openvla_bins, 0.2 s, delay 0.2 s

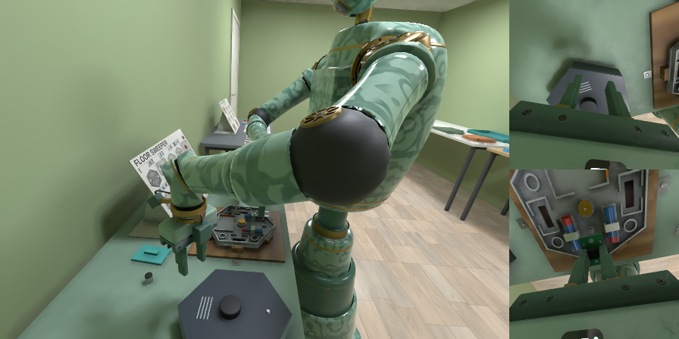R 23 136 776, -7 92 38, 5 -38 92, 19. L -136 202 508, -5 92 38, 57 -28 77, 40. Base. Camera 512, 6 -92 -38

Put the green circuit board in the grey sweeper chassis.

124 139 133 127 126 128 0 128 128 128 128 128 128 93 128 128 128
